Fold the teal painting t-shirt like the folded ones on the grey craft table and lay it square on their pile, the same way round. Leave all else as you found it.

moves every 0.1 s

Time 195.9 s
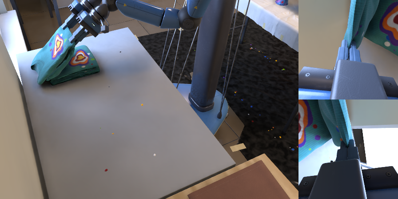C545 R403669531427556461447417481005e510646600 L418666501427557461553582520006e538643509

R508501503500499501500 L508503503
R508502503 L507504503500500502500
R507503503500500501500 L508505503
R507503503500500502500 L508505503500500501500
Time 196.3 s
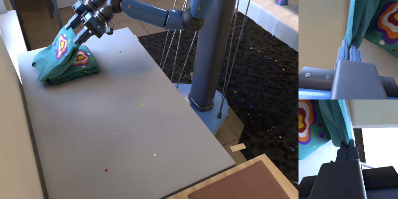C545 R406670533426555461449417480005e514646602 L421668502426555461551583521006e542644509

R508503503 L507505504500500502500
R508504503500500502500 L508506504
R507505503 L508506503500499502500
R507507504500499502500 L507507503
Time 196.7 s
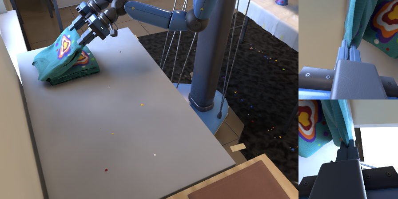C545 R410672534425553460451416479005e517646605 L425671504425553460549585521006e546645508

R507507503500499502500 L507509503500500502500
R507508503500500502500 L507509503
R507509503500500502500 L508510503500500502500
R507510503500500502500 L507511503
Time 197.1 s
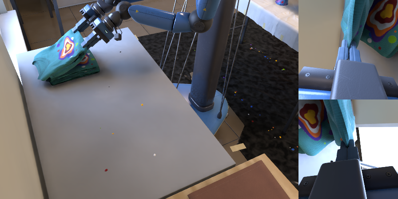C545 R412676535424551460453414479005e520646607 L428675505424552461547586521006e550645508

R507511503500500502500 L507511503500500502500
R505509502 L506510502
R504506501500500501500 L504507502500500501500
R502504501 L502503501
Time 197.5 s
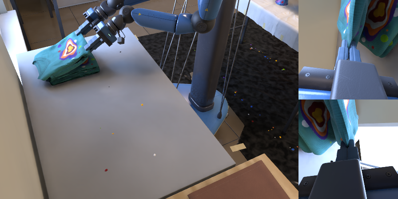C545 R415680536423550460455413479005e522645609 L430679506423550461545587521006e552645507

hold
hold
hold
hold
hold
hold
L500500500
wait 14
R502500500 L503500500500499501500
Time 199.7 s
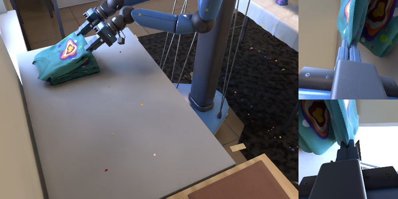C545 R415680536423550460455413479005e522645609 L430680506423550460545587522006e552645507

R504500500500499501500 L505500501
R505500500500498501500 L507500501500498501500
R505501501500498501500 L509501501500497501500
R505501501500497501500 L509502501500498501500
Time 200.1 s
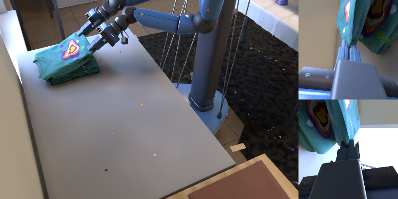C545 R417681536424549458456413477005e524645610 L433680506424549458543587523006e554646507

R505502500500497501500 L508503502500498501500
R505502500500498501500 L507503502500497501500
R505503501501498501500 L506504501
R505505502 L504505501500499501500
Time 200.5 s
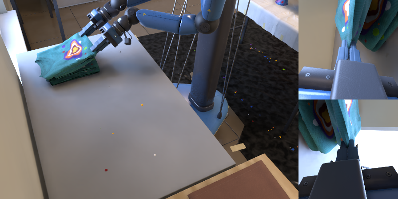C545 R419682537425549456458413475005e526645611 L436682507424548456542587524006e556646507

R504507502500500501500 L504507502
R504509502499500501500 L504510502
R504510502499500501500 L503511501499500501500
R503511502 L502510501
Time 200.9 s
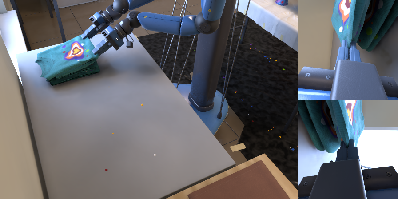C545 R420686537424548456459412476005e527644612 L437686508424547455541588524006e556646506

R502510501500500501500 L502510501500501500500
R502508501500501501500 L501509501
R501507501 L501508500
R501507501 L500506501500501501500
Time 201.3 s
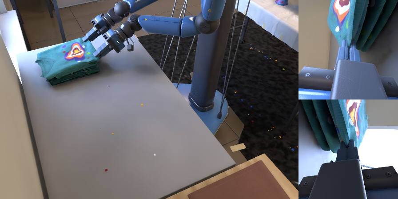C545 R421690538423547456459412476005e527644613 L438690508423547456541588524006e556646506

R501506501500501500500 L500505501
R501505501 L500505500
R500504501 L500505500
R500504501 L500504500
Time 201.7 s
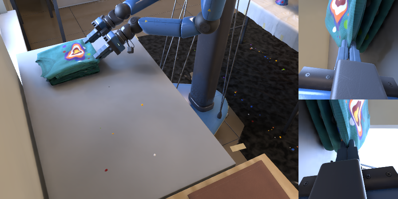C545 R421692538423547457459412477005e527644613 L438692508423547457540588523006e556646507

hold
R500501500 L500501500500501500500
hold
L500500500
hold
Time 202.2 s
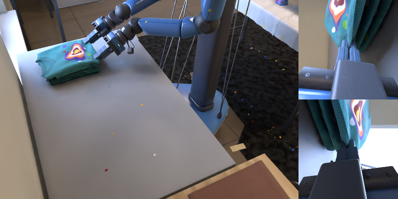C545 R422693538423547457459412477005e527644613 L438693508422547457541588523006e556646506

R499500500500501500510 L500500500500500500508
R499500500500501500509
R500501500500500500517 L500501500500500500516
hold
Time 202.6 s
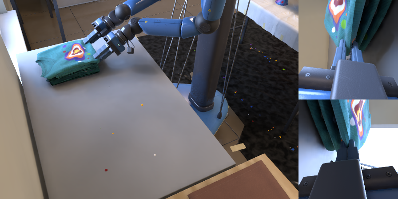C545 R421693538423547457459412477012e526644612 L438693508423547457541588523021e556646506

R499501500 L499501500
R499501500
R499501500499501500500 L499501500500500499500
hold
